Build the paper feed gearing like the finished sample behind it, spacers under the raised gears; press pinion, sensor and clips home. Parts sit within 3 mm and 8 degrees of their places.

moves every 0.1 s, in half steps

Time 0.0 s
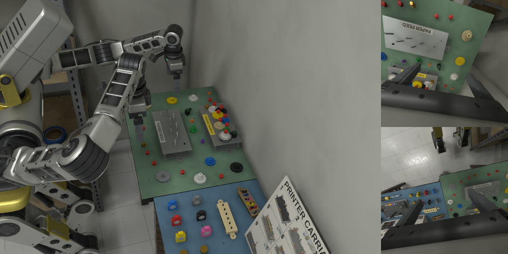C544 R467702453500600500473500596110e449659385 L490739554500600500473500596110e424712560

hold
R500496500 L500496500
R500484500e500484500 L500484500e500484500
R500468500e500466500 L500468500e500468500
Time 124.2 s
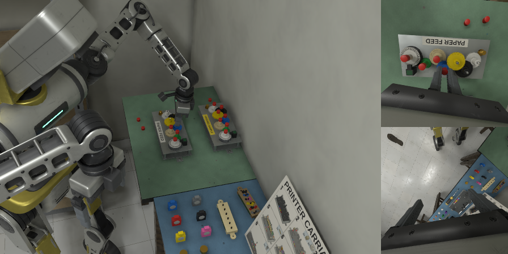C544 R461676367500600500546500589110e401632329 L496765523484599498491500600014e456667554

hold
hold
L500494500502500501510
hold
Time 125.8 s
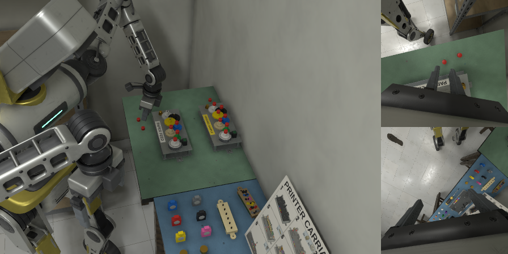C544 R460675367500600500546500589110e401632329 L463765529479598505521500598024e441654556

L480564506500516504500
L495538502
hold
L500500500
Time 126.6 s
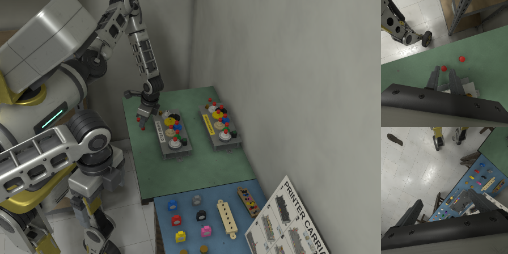C544 R460675367500600500546500589110e401632329 L461775529478597506526500597024e448660556

L500536500
L500528500
L500516500
L502508501
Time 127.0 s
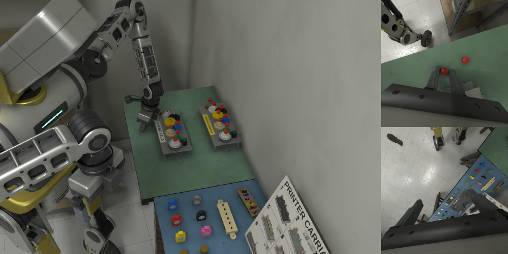C544 R461675367500600500546500589110e401632329 L461780529478597506526500597024e452664555

hold
hold
L500500500500500500476
hold
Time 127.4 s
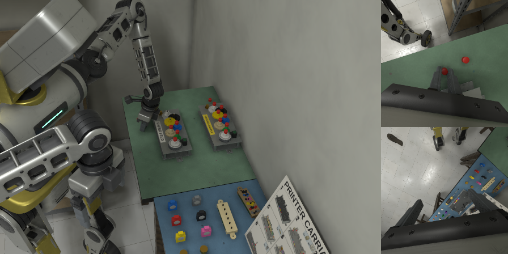C544 R461675367500600500546500589110e401632329 L462781529478597506526500597014e453664555

hold
hold
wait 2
L500470500500494500500
L503440499500488500500
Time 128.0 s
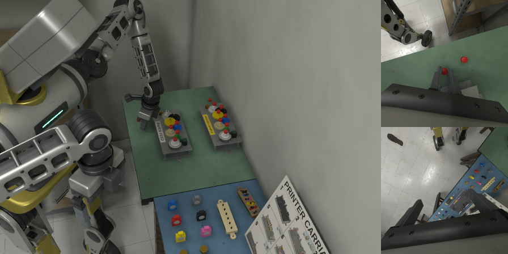C544 R461675367500600500546500589110e401632329 L462776529478597505523500597014e451663556

L512422499500482500500e442454506
L525416498500480500500e441460504
L547426498500478500500e464478501
L570446497500478500500e495502502
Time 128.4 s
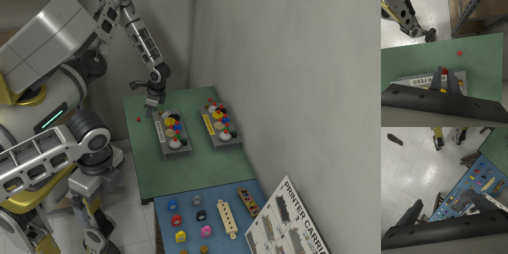C544 R460675367500600500546500589110e401632329 L469760529478597502508500600014e440654556

L587474498500478500500e523526502
L591494498500480500500
L579506497500482500500
L556512497500486500500
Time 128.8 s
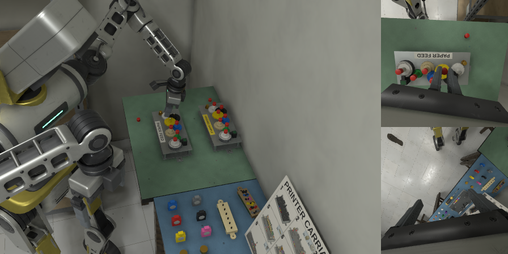C544 R461675367500600500546500589110e401632329 L487759528477597498493500600014e447661556

L529510500
L511504501
L502500501
hold
hold
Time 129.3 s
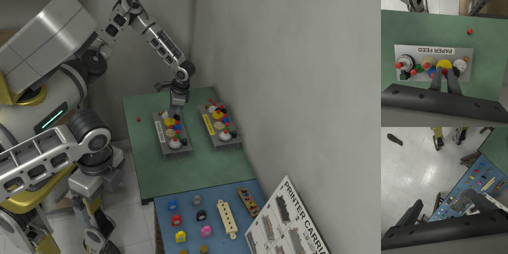C544 R461675367500600500546500589110e401632329 L489760528477597498492500600014e450663556

hold
L499500502
hold
L499500502
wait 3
L500510500
L500520500
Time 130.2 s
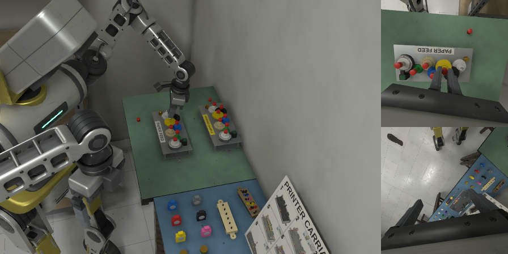C544 R460675367500600500546500589110e401632329 L489760529477597498492500600014e450663556

L500524500
L500522500
L500528500
L500532500
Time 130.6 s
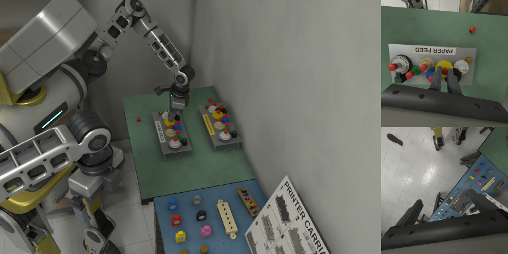C544 R460675367500600500546500589110e401632329 L489765529477597498492500600014e453665555

L499514502
L499498502
L499494502
hold
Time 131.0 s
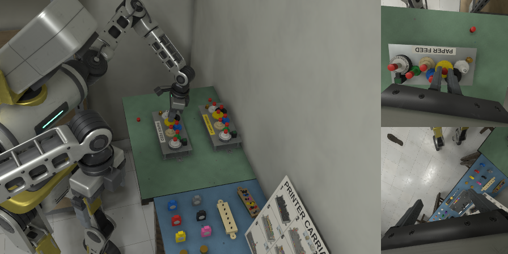C544 R461676367500600500546500589110e401633329 L489765529477597498492500600014e453665555

hold
hold
L500494500500500500510
hold
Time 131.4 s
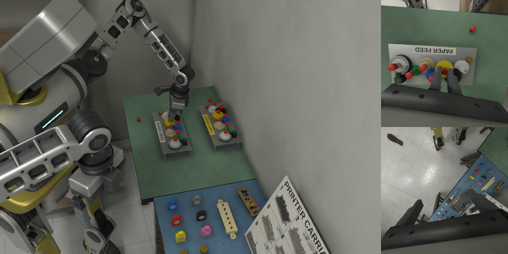C544 R461675367500600500546500589110e401632329 L489765529478597498492500600014e453665555

hold
hold
L500496500
L497474501501498498500
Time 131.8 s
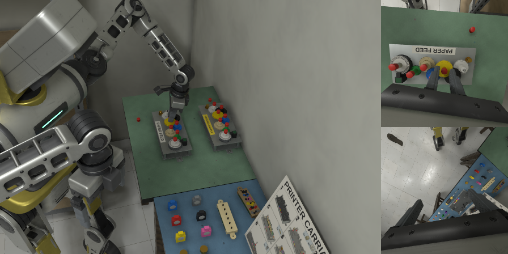C544 R461675367500600500546500589110e401632329 L489764529478597498492500600024e452664555

L489452504503494495500
L460458515501488487500e432454508
L431476526501484483500e409444507
L417490532502482481500e404442498
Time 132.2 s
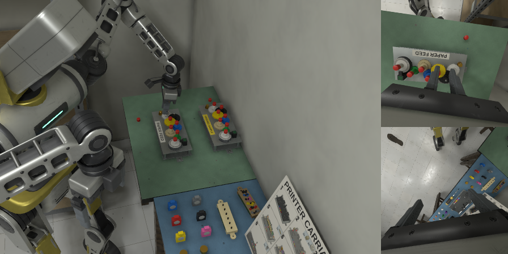C544 R461676367500600500546500589110e401632329 L481756532486599498484500599024e439655557

L414500533505482480500e413444489
L417512532505480480500e421454486
L421524532505480480500e432472486
L435544527507482481500e446508497
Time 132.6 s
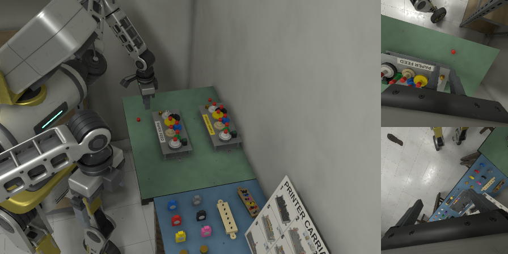C544 R460675367500600500546500589110e401632329 L463758539502600501469500595024e421646554

L451562521507482481500e447544509
L472564513506484483500e459560512
L488554508505488489500e482554511
L497532503504494495500e497532507
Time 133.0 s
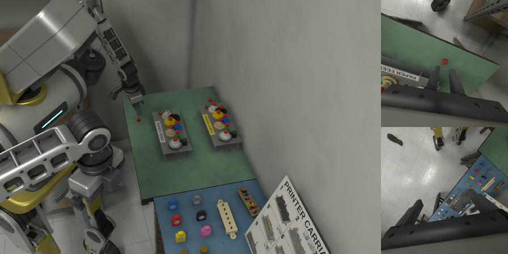C544 R460675367500600500546500589110e401632329 L456771542514599506458501591024e413656556

hold
hold
hold
L500520500
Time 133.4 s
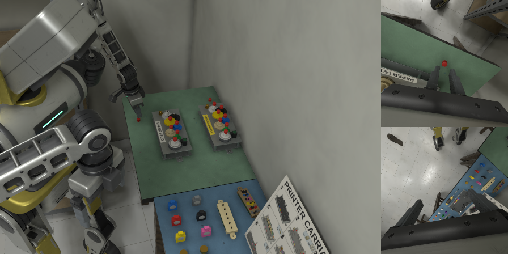C544 R460675367500600500546500589110e401633329 L456772542514599507458500591024e413657556

L500538500
L500538500
L500528500
L500516500
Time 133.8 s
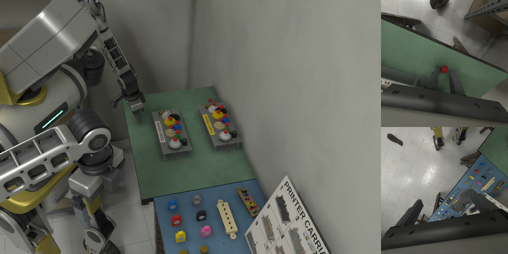C544 R461675367500600500546500589110e401633329 L456780542514599507458500591024e414665558

L500508500
hold
hold
L500500500500500500476
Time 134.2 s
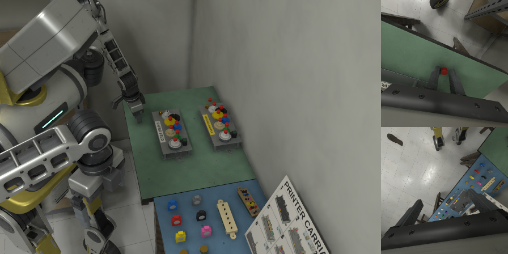C544 R461675367500600500546500589110e401633329 L456781542514599507458500591024e414666558

hold
hold
hold
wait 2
L502470501500492500500
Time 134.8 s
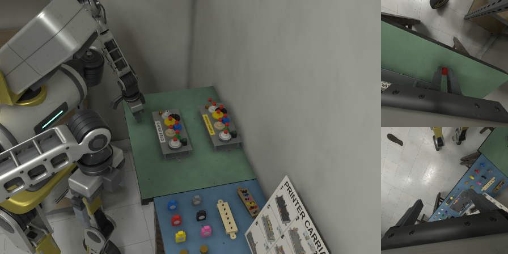C544 R461675367500600500546500589110e401633329 L456780542514599507457500590014e414666558

L504438502500480500500e492444490
L513418500500472500500e502424486
L529412498500470500500e522418481
L554428496500468500500e536442488
